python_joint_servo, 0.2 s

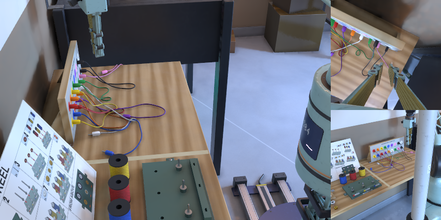R joints 33 53 79 1 49 -53, 802 -505 131, 0 1 -100, 32 -95 -1, 23. Torso joints 160. Base. Camera 649 902 766, -6 -83 -56, -100 9 -2
arm.servo_j([0.582, 0.917, 1.379, 0.011, 0.852, -0.920])
arm.gripper.move(0.023)
torso.move(0.160)
base.move(0.000, 0.000, 0.000)

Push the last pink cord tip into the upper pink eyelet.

arm.servo_j([0.616, 0.951, 1.365, -0.002, 0.824, -1.084])
